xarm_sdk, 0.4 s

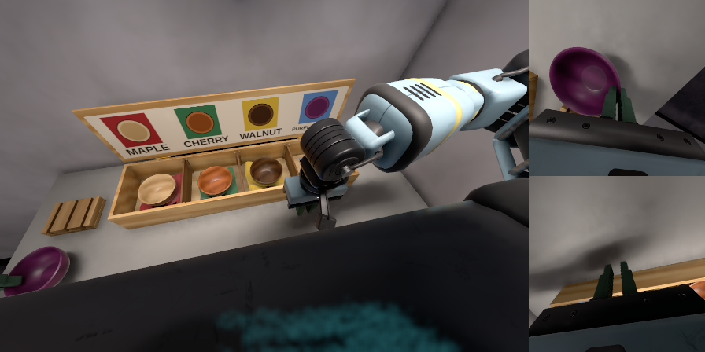R 301 -146 150, -1 0 -100, 0 100 0, 15. L 293 563 69, 4 -16 -99, -28 94 -16, 5. Base. Head -12 55. Camera 147 -14 550, 56 -11 -82, -20 -98 0
right.set_servo_cartesian([301.5, -145.8, 149.6, -179.8, -0.4, 179.9])
right.set_gripper_position(113)
left.set_servo_cartesian([292.8, 563.1, 69.3, -170.6, -0.2, -163.3])
left.set_gripper_position(41)
base.move(0.0, 0.0, 0.0)
head.move(-11.5, 55.4)

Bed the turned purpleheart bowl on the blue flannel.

right.set_servo_cartesian([301.5, -145.8, 149.7, -179.8, -0.3, 179.9])
left.set_servo_cartesian([299.1, 520.8, 142.3, -170.6, -0.2, -163.4])
left.set_gripper_position(1)
